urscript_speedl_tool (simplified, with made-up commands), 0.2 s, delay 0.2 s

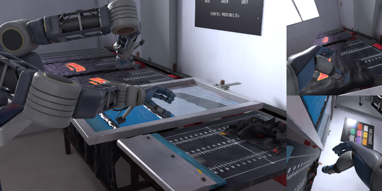R 74 378 1087, 85 53 2, 16 -28 95, 58, tips 13 4 105, 18 75 105, 3 75 105, -11 75 103. L -72 354 1653, 38 79 49, 62 17 -76, 80, tips 12 7 104, 18 -85 105, 3 -85 105, -11 -86 102. Camera 1379, -1 30 95, 100 3 0

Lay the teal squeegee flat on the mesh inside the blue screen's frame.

right: speedl(in_tool([-0.050, -0.137, -0.087, 0.14, -0.21, 0.65]), a=5)
right: rq_move(71)
right: set_thumb([0.000, 0.000, 0.000])
right: set_index([0.000, 0.000, 0.000])
right: set_middle([0.000, 0.000, 0.000])
right: set_ring([0.000, 0.000, 0.000])
left: speedl(in_tool([0.045, -0.104, -0.014, 0.11, -0.04, -0.15]), a=5)
left: rq_move(0)
left: set_thumb([0.001, 0.008, -0.001])
left: set_index([0.004, -0.007, 0.000])
left: set_middle([0.000, -0.008, 0.000])
left: set_ring([0.005, -0.007, 0.000])
